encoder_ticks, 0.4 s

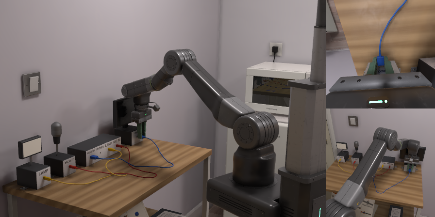R joints -3 70 39 0 72 -19, 773 -25 44, -1 0 -100, -38 93 0, 19. Torso joints 495. Base. Camera -969 1213 667, 77 -60 -22, -61 -79 1
2011,2841,2492,2048,2863,1832,19,495,0,0,2048

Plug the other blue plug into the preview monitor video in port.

2008,2858,2455,2056,2858,1829,0,495,0,0,2048
